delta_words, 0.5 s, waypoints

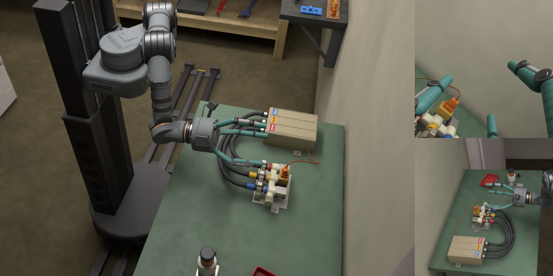R 171 833 766, 97 -9 -23, -9 -100 1, 110. Camera 1035, 1 73 68, 100 -2 0

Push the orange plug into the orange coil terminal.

done
